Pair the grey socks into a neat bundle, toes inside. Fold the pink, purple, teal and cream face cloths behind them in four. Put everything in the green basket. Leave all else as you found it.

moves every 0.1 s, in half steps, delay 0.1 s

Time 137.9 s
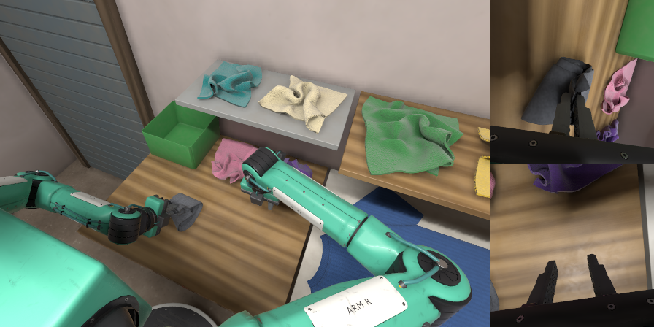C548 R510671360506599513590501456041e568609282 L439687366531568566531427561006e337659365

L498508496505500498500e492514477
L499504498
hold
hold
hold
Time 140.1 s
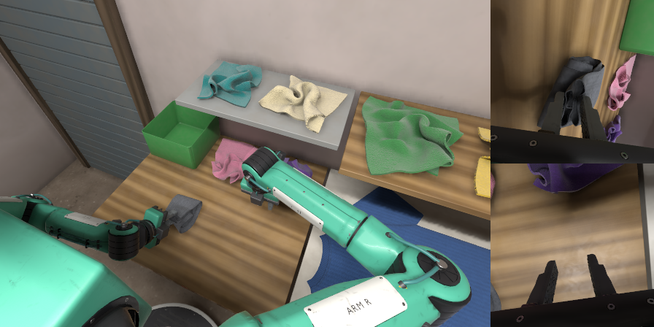C548 R510671360506599513590501456041e568609282 L438691361532564570533423555022e334669352

L497500499
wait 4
L498494495e500504491
L495488489e498510481
L491480480e496516471
L486472474499502503500e495522460
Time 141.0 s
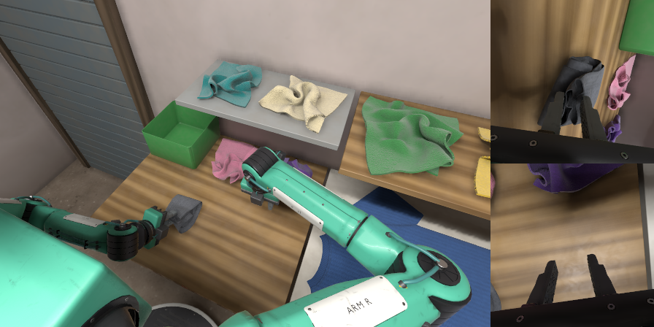C548 R510671360506599513590501456041e568609282 L438691360532564570533423555022e333669350

L489470476496506506500e497518464
L493472485495510509505e499512474
L497476493491516513500e502508484
L496478495488520517504e504506494
L495478498488522517500e508498512
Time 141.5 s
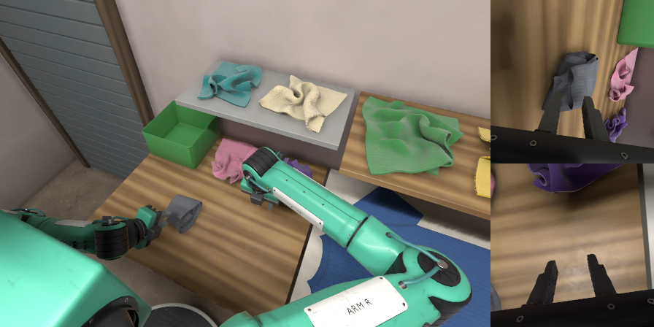C548 R510671360506599513590501456041e568609282 L436684356532570564542429556027e332674341

L495478498486524517504e509490529
L493478499486524517500e510484537
L491480500486522517503e511482539
L490482502486522517500
L490482502486522517504
